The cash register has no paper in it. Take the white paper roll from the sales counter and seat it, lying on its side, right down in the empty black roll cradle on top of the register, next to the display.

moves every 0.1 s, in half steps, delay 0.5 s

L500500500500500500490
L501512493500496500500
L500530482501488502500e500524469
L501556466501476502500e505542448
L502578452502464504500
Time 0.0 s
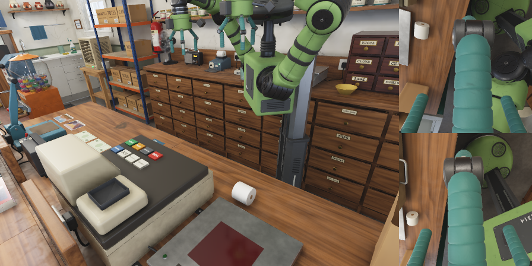C526 R483530507500600500497500600102e529497555 L532521449500600500497500600102e585499421

L502598438502456504500e535564444
L503610431501450506500e542572445
L502616429501448506500e545576452
L505618430501446506500e545578457
L504618428500446504500e545576466
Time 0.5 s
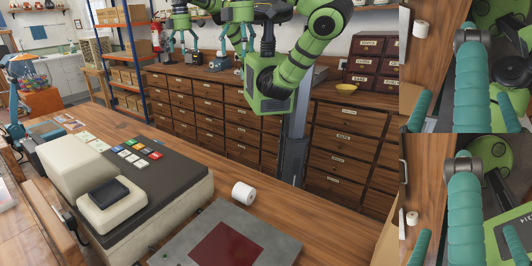C526 R483530508500600500497500600102e529497555 L532527445499600500489499599092e586503417

L504618428498448505500e548572476
L503618427498448505500e549564486
L503620427498448505500e552550501
L503618427498446505500e550532510
L502620429496446505500
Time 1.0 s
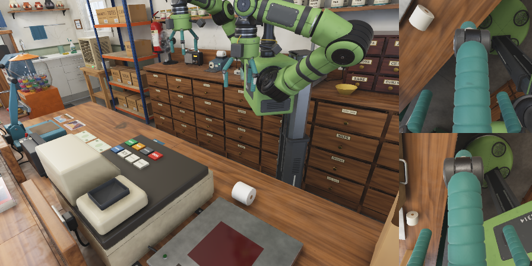C526 R483530507500600500497500600102e529497555 L532551431495600501453497588092e594518405

L501620432496446505500
L499624436496446505500
L494622440496448505500
L491618446494450505500
L488604459495460503500
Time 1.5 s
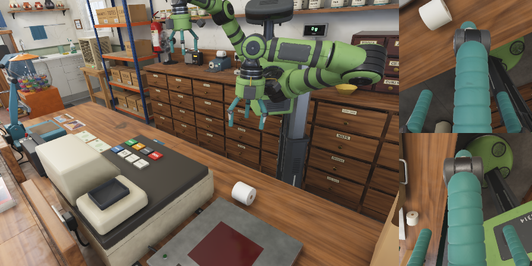C526 R483530507500600500497500600102e529497555 L533576416491600498423495564092e604531402

L488584472
L491556482
hold
L500510496
hold
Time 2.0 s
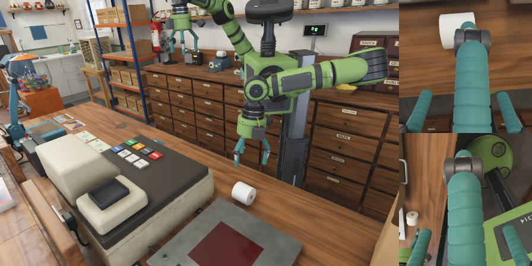C526 R483530507500600500497500600102e529496555 L532602403490599492405493531092e606533403

hold
L499502498
L494512492
L487524484
L480538479
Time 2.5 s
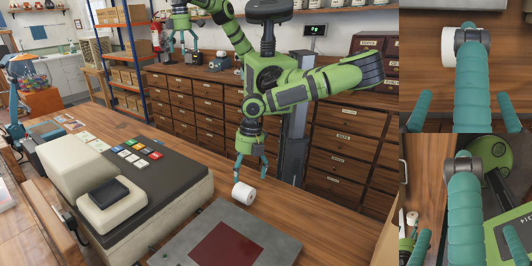C526 R483530507500600500497500600102e529496555 L530612400490599490403493524092e602534400

L476548474
L477552476
L481552480
L489542488
L493532495498500501460
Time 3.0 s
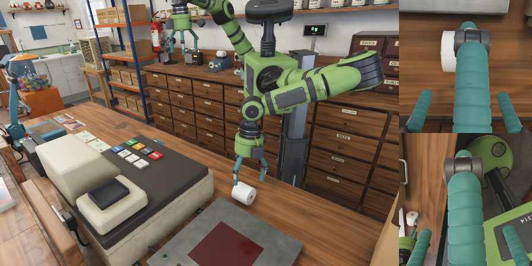C526 R483530507500600500497500600102e529496555 L529614399491599490403493524092e601534399

L498520496498498501460
L499512498500498500460
L499504498500500500460
L500502500500500500490
L500502500500500500490
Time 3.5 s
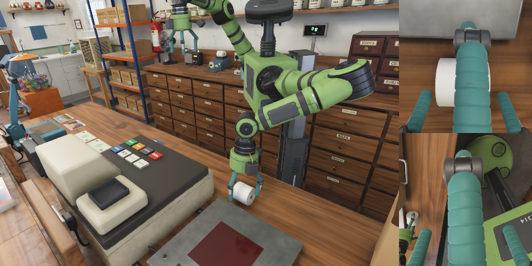C526 R483530507500600500497500600102e529496555 L525624395491599490403493524092e594538395

L500502500500500500490
hold
hold
hold
L500482500
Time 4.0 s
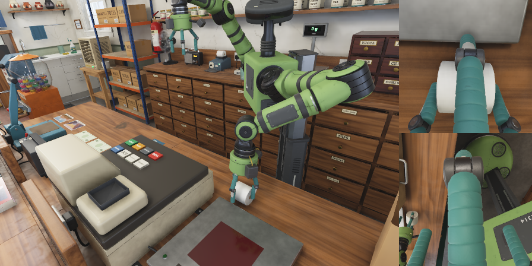C526 R483530507500600500497500600102e529496555 L525626394490599490403493524066e593539394

L500458500
L496424497
L492398497499500503500e528488515
L476382492493500508500
L459378485488500513500
L433388474485500514500
L413402466483500515500
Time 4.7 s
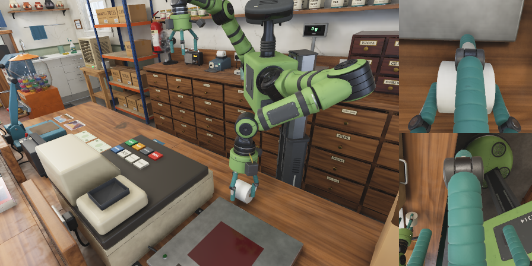C526 R483530507500600500497500600102e529496555 L525621394491599490403493524066e595537395

L394420460483500515500
L385434455481498516500
L380442453482500518500
L378444454480500519500e390582468
L377444452480500519500e371614476
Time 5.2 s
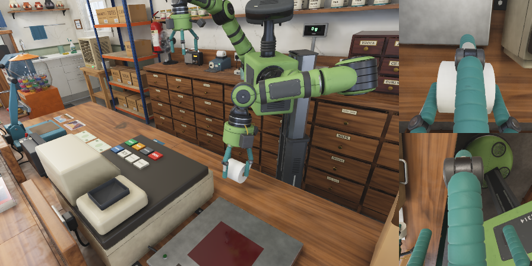C526 R483530507500600500497500600102e529496555 L517598391484597483404488525066e597536397

L379446452480500519500e350636491
L379448452482498518500e343624513
L380446453482498518500
L377444457480498517500
L377442457478500518500
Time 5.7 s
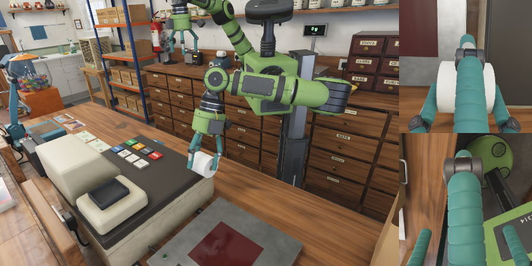C526 R483530507500600500497500600102e529496555 L493584382473592471406480527066e578546390

L375448456478500518500
L374458452480500517500e410474543
L377476452481500516500e425472543
L388492456483500515500
L410508465486500512500
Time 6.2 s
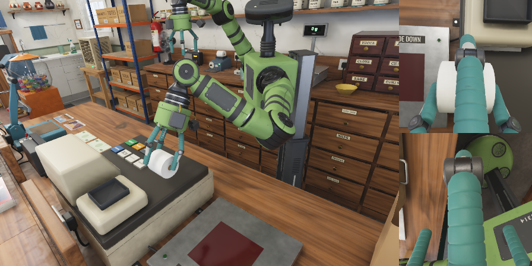C526 R483530507500600500497500600102e529497555 L467574372463584461408472528066e547568392

L435514474
L462510483
hold
hold
hold
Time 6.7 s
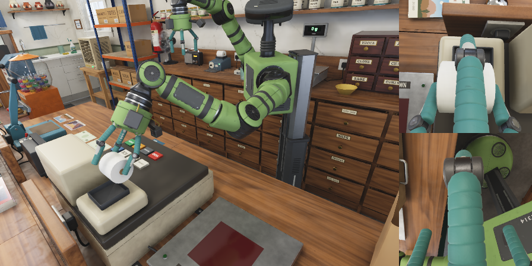C526 R483530507500600500497500600102e529496555 L442568362454575452411466532066e527564401

L500498500
L500502500
L501510502
L503520501500498500500
L504528500
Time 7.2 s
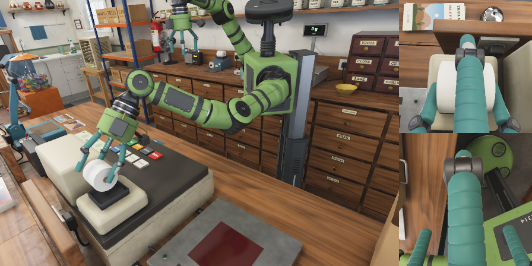C526 R483530507500600500497500600102e529496555 L435570360453572449412465533066e522562405

L502530499
L502528499
L500522500
L500518500
L501514502
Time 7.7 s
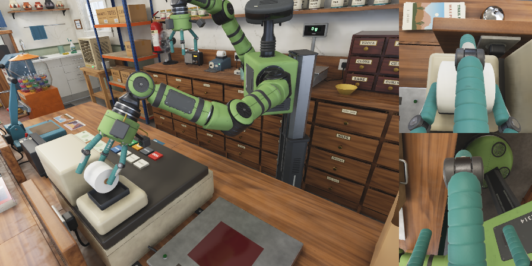C526 R483530507500600500497500600102e529496555 L435572360453572449412465532066e522563405

hold
L501504502
hold
hold
L500502500500500500526
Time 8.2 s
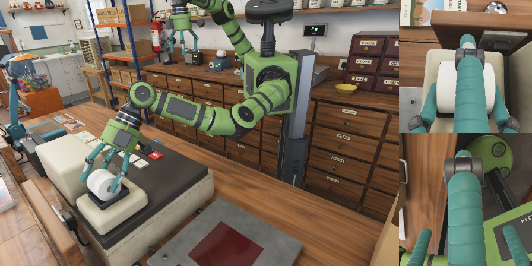C526 R483530507500600500497500600102e529496555 L436578359453572449412465532066e524566404

hold
hold
L499500498
L500496500
L505480506
L512458514
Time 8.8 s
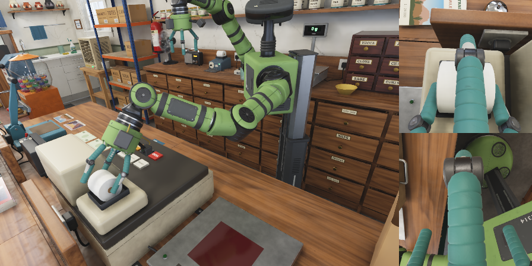C526 R483530507500600500497500600102e529496555 L436578360453572449412465532067e524567403

L521432523
L529414530
L535402538
L540400543e504450495
L536412540e508450494
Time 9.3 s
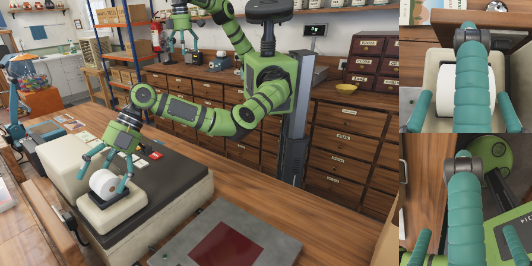C526 R483530507500600500497500600102e529496555 L436578360453572449412465532092e524567403

L532430533e506456495
L520458521
L509480509
hold
hold
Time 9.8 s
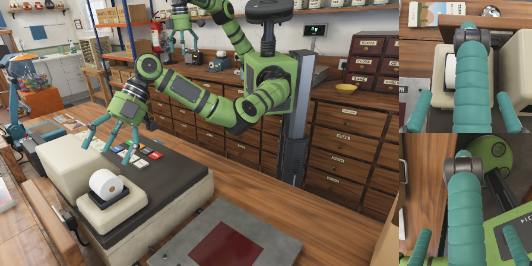C526 R483530507500600500497500600102e529496555 L442560366453572449412465532092e525560402

hold
L500500500
hold
hold
hold
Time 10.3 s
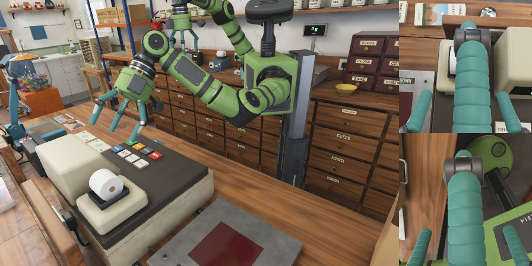C526 R483530507500600500497500600102e529497555 L446551371453572449412465532092e526555402

hold
hold
hold
hold
hold
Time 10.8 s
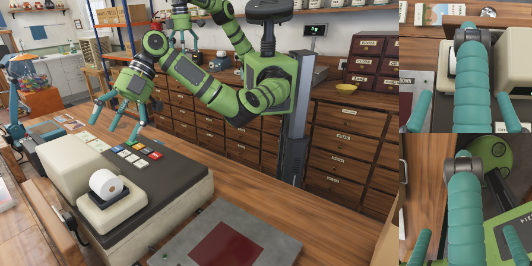C526 R483530507500600500497500600102e529497555 L446551371453572449412465532092e526555402

hold
hold
hold
hold
hold
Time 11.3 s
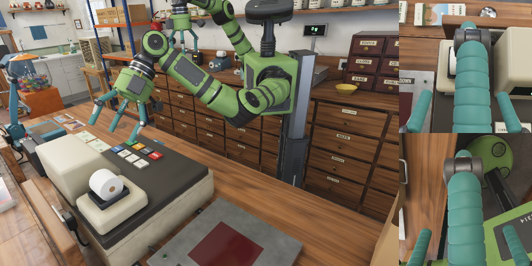C526 R483530507500600500497500600102e529497555 L446551371453572449412465532092e526555402

done
